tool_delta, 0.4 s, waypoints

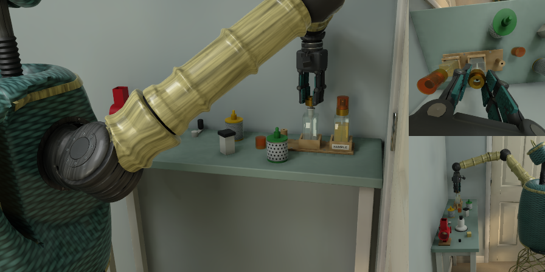R 309 376 1341, 0 100 0, -75 0 66, 33. Camera 544, -2 34 94, 100 7 0

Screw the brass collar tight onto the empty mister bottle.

R501501502502499500490
